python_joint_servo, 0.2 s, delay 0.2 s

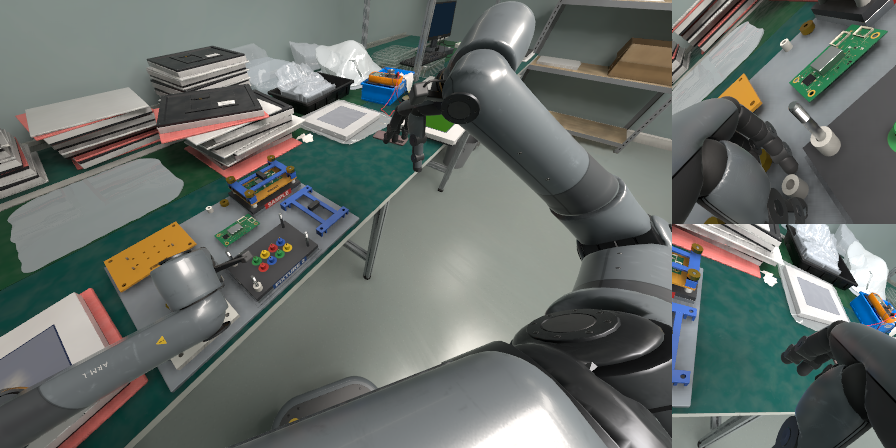R joints 25 71 3 133 67 -97 46, 504 -291 264, 0 0 -100, 100 0 0, 96, tips 17 -13 122, 29 106 123, 6 107 125, -18 107 121. L joints 24 60 -54 139 12 -98 95, 458 182 29, 5 3 -100, -90 -43 -6, 11, tips 17 -26 123, 25 -64 125, 6 -44 75, -13 -40 67. Torso joints 524. Base. Camera 125 -23 526, 63 -19 -75, -29 -96 0
right.servo_j([0.432, 1.238, 0.056, 2.318, 1.167, -1.693, 0.794])
right.gripper.move(0.096)
right.move_thumb(0.017, -0.013, 0.122)
right.move_index(0.029, 0.106, 0.123)
right.move_middle(0.006, 0.107, 0.125)
right.move_ring(-0.018, 0.107, 0.121)
left.servo_j([0.412, 1.054, -0.943, 2.430, 0.206, -1.713, 1.664])
left.gripper.move(0.011)
left.move_thumb(0.017, -0.026, 0.123)
left.move_index(0.025, -0.064, 0.125)
left.move_middle(0.006, -0.044, 0.075)
left.move_ring(-0.013, -0.040, 0.067)
torso.move(0.524)
base.move(0.000, 0.000, 0.000)

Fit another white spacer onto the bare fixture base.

left.gripper.move(0.004)
left.move_thumb(0.017, -0.030, 0.123)
left.move_index(0.025, -0.058, 0.125)
